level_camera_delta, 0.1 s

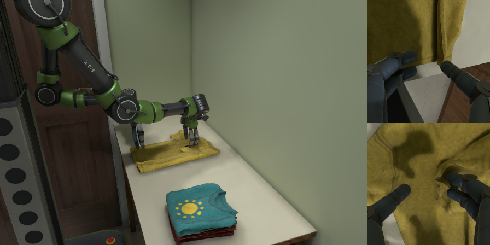R 13 611 1203, -6 99 15, 38 16 -91, 49, tips 0 -34 145, 12 33 147, -12 33 147. L -196 572 1094, 20 85 -49, 33 -52 -79, 32, tips 0 25 146, 12 -24 147, -12 -24 147. Base. Camera 649, -1 40 92, 100 2 0

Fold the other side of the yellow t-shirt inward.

R496501508501500500501t500500500i500500500m500500500 L498495510503500501501t500500500i500500500m500500500
